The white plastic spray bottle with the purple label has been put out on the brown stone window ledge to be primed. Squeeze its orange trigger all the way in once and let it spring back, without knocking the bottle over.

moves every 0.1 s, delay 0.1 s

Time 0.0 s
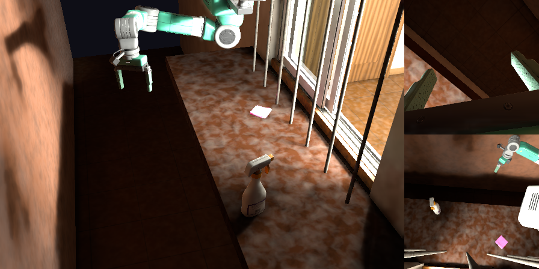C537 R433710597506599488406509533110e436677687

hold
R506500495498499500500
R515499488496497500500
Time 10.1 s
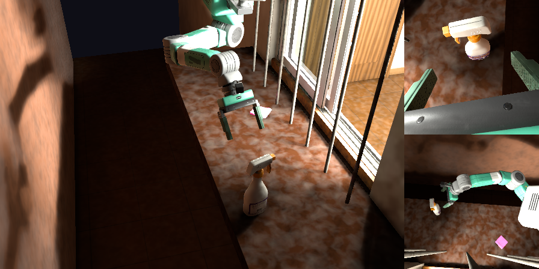C537 R532707521530579446412500452110e472683625

hold
hold
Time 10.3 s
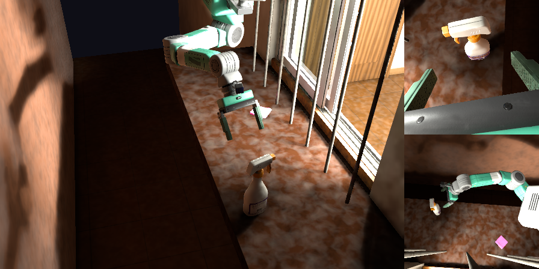C537 R532707521530579446412500452110e472683625

hold
hold
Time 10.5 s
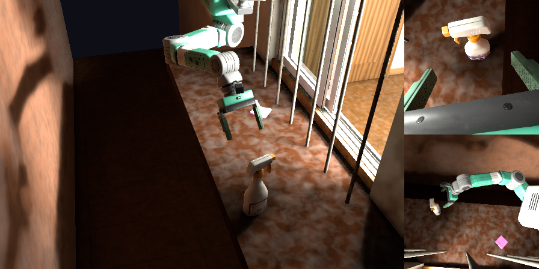C537 R532707521530579446412500452110e472683625

hold
hold
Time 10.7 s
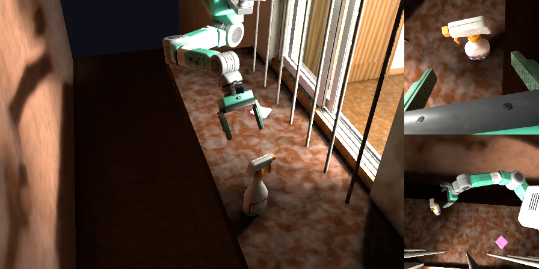C537 R532707521530579446412500452110e472683625

hold
hold
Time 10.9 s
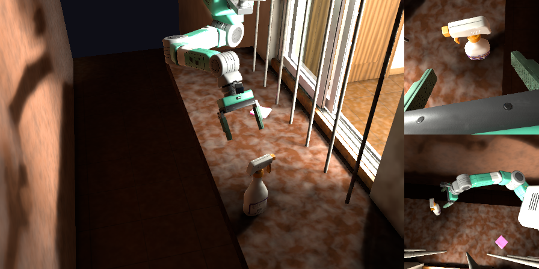C537 R532707521530579446412500452110e472683625

done
